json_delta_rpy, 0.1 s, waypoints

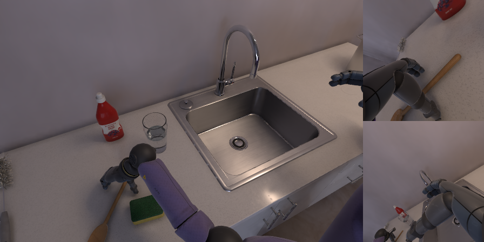R 398 36 321, 29 94 -17, 95 -30 -2, 83, tips 17 -11 104, 26 92 107, 7 92 107. L 585 653 19, -16 13 -98, -64 -77 0, 83, tips 17 11 104, 26 -92 107, 7 -92 107. Camera 183 607 667, 64 -29 -71, -43 -90 -3

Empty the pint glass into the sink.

{"right": {"position": {"x": 0.1, "y": 0.4, "z": 0.3}, "rotation": {"roll": 0.1, "pitch": -0.1, "yaw": 0.0}}, "left": {"position": {"x": 0.0, "y": 0.0, "z": 30.0}, "rotation": {"roll": 0.3, "pitch": -0.3, "yaw": 0.2}, "thumb": {"thumb_x": -0.1, "thumb_y": 0.3, "thumb_z": -0.1}, "index": {"index_x": 0.0, "index_y": -0.5, "index_z": 0.3}, "middle": {"middle_x": 0.0, "middle_y": 0.5, "middle_z": 0.3}}}
